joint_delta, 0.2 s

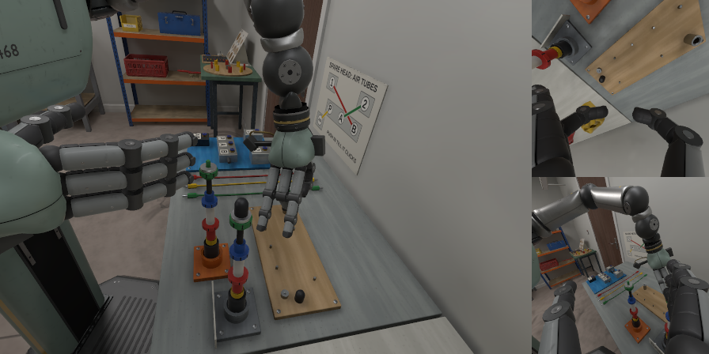R joints -17 40 40 139 -67 36 158, 369 -189 372, 30 95 -7, 94 -30 -12, 126, tips 0 -75 145, 23 74 147, 0 74 147, -23 74 147. L joints 108 7 -114 89 -59 6 59, 586 -36 194, 23 -13 -97, 41 91 -2, 31, tips 0 25 129, 23 -100 132, 0 -24 130, -23 -98 134. Torso joints 775. Base. Camera 531 -424 503, -3 83 -56, 99 9 9

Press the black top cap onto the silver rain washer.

R499499500500500500499500 L450455478445544444522501t500500500i500497497m500499500r500495496 B500500500
